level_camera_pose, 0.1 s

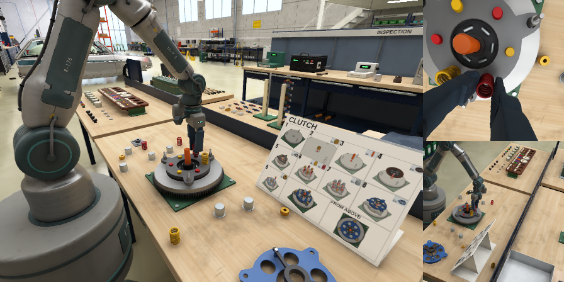R -72 388 781, -1 100 0, -49 0 87, 24. Base. Camera 494, 0 42 91, 100 1 0
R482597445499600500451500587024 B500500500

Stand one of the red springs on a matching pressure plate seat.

R482597445500600500451500587000
